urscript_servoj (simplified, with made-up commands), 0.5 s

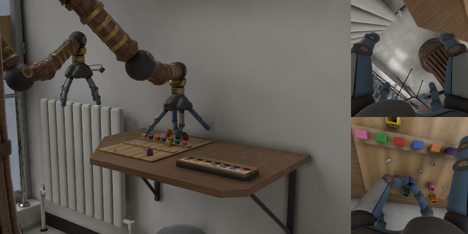R joints 48 40 -68 71 37 -89 -32, 721 -375 38, 0 0 -100, 71 70 0, 13, tips 0 -16 178, 143 0 160, 0 17 178, -143 0 160. L joints -68 29 66 107 -29 -116 81, 592 85 175, 0 0 -100, 0 -100 0, 195, tips 0 110 179, 110 0 179, 0 -110 179, -110 0 179. Torso joints 518. Camera -939 -1260 432, 87 47 -17, 48 -88 0
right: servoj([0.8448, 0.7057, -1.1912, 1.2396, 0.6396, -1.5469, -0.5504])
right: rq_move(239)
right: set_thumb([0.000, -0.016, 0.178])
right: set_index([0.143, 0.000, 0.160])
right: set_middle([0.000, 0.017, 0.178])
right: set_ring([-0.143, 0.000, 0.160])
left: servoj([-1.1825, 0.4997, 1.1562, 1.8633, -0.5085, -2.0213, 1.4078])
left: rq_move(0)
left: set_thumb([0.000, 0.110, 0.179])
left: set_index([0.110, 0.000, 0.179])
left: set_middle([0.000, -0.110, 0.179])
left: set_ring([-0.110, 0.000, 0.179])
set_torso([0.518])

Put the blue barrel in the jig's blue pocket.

right: servoj([0.9783, 0.6903, -1.2215, 1.3935, 0.6405, -1.6451, -0.5471])
right: rq_move(255)
right: set_thumb([0.000, -0.011, 0.178])
right: set_index([0.139, 0.000, 0.164])
right: set_middle([0.000, 0.012, 0.177])
right: set_ring([-0.137, 0.000, 0.165])
left: servoj([-1.1840, 0.4990, 1.1568, 1.8638, -0.5081, -2.0210, 1.4088])
